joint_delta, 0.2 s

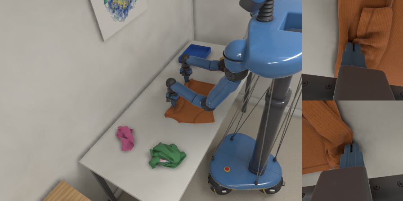R joints -2 27 68 0 -95 -88, 598 -196 816, 0 0 -100, 100 0 0, 2. L joints -11 19 82 0 -102 -79, 544 122 826, 0 -1 -100, -100 1 0, 2. Torso joints 687. Base. Camera -176 1172 2086, 49 -55 -68, -82 -54 -16

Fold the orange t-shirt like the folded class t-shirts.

R500499496499503500498 L500501498500500500498 B500500500
